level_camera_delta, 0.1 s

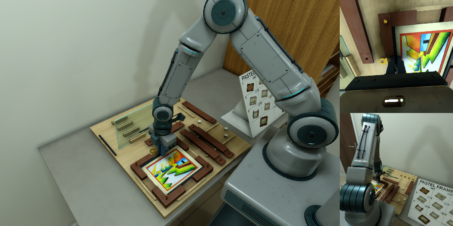R -4 683 587, 0 100 0, 66 0 -75, 6. Base. Camera 731, 3 63 77, 100 -4 0

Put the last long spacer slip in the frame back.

R500500501500501500494 B500500500
